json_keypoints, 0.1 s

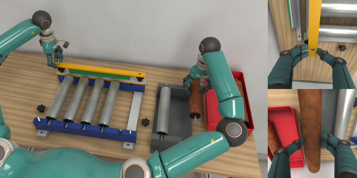R 508 -419 146, 1 2 -100, 1 100 2, 40, tips 0 -28 145, 12 29 147, -12 28 147. L 570 216 153, 4 0 -100, -100 0 -4, 18, tips 0 18 145, 12 -17 147, -12 -17 146. Base. Camera -211 -262 920, 66 10 -74, 15 -99 1
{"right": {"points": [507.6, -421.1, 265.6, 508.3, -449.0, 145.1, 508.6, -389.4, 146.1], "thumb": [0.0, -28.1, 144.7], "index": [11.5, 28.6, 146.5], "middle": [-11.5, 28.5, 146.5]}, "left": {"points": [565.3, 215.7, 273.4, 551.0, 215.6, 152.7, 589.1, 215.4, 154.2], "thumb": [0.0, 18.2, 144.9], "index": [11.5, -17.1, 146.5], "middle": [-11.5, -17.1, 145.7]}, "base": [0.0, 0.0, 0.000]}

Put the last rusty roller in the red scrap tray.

{"right": {"points": [537.2, -474.0, 261.6, 538.6, -495.5, 141.5, 538.8, -450.8, 141.8], "thumb": [0.0, 3.5, 131.8], "index": [11.5, 2.6, 138.2], "middle": [-11.5, 2.5, 138.2]}, "left": {"points": [565.1, 215.9, 273.8, 558.2, 215.8, 153.4, 581.5, 215.7, 154.3], "thumb": [0.0, -1.9, 135.8], "index": [11.5, -1.2, 140.6], "middle": [-11.5, -2.7, 139.8]}, "base": [-0.2, -0.1, 0.000]}
